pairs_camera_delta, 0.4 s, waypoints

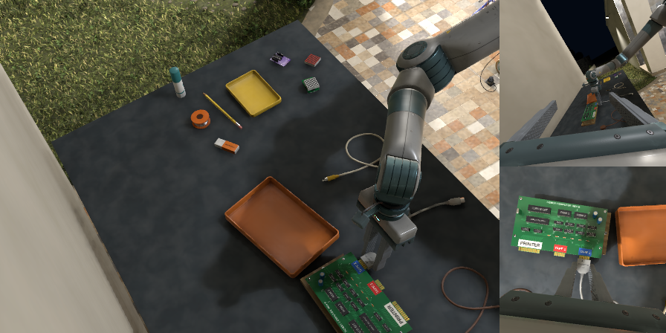R 264 195 1438, -4 68 74, -49 -65 57, 29. L 581 258 976, -75 -41 51, 65 -38 65, 128. Camera 1327, -12 -59 -80

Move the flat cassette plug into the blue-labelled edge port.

R: position x=-9 y=+4 z=-4 rotation rx=+1.1 ry=+1.7 rz=-1.0 grip=-29 | L: position x=+0 y=+1 z=+0 rotation rx=-0.1 ry=+0.0 rz=+0.0
